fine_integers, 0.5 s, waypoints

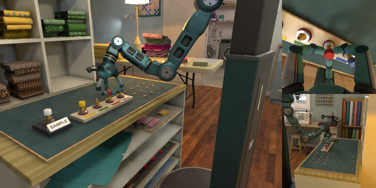R 389 308 845, 0 0 -100, 11 -99 0, 26, tips 0 -21 135, 19 11 136, -19 11 136. Base. Camera -338 844 1145, 66 -68 -32, -72 -69 -1
38910,30838,84505,-31354,-1657,-11,2606,0,-2110,13521,1857,1072,13554,-1857,1072,13578,0,0,0

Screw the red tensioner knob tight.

39120,29744,86478,-31344,-1647,-30,3179,0,-2451,13620,2066,1235,13646,-2125,1169,13673,-20,0,-5
